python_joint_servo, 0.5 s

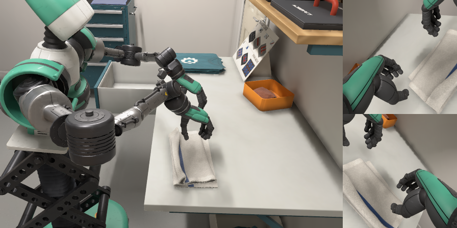R joints 112 57 -105 122 63 -57 57, 501 -123 937, 2 2 -100, 95 31 2, 41, tips 15 19 124, 21 74 126, 4 75 125, -13 75 122, -28 77 109. L joints 71 40 -61 116 47 -81 45, 513 52 939, 3 -1 -100, -93 36 -3, 40, tips 15 -19 124, 21 -74 125, 4 -74 125, -12 -75 121, -28 -77 109. Torso joints 221. Base. Camera 346 -958 1520, 8 86 -51, 100 -8 2
right.servo_j([1.949, 1.002, -1.840, 2.133, 1.091, -1.000, 0.989])
right.gripper.move(0.041)
right.move_thumb(0.015, 0.019, 0.124)
right.move_index(0.021, 0.074, 0.126)
right.move_middle(0.004, 0.075, 0.125)
right.move_ring(-0.013, 0.075, 0.122)
right.move_little(-0.028, 0.077, 0.109)
left.servo_j([1.233, 0.693, -1.062, 2.027, 0.813, -1.407, 0.782])
left.gripper.move(0.040)
left.move_thumb(0.015, -0.019, 0.124)
left.move_index(0.021, -0.074, 0.125)
left.move_middle(0.004, -0.074, 0.125)
left.move_ring(-0.012, -0.075, 0.121)
left.move_little(-0.028, -0.077, 0.109)
torso.move(0.221)
base.move(0.000, 0.000, 0.000)

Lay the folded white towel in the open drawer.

right.servo_j([1.949, 0.997, -1.840, 2.129, 1.092, -1.001, 0.989])
right.gripper.move(0.040)
right.move_little(-0.028, 0.076, 0.110)
left.servo_j([1.231, 0.696, -1.060, 2.025, 0.814, -1.403, 0.780])
left.move_index(0.021, -0.075, 0.125)
left.move_ring(-0.013, -0.075, 0.121)
base.move(-0.022, -0.006, -0.098)
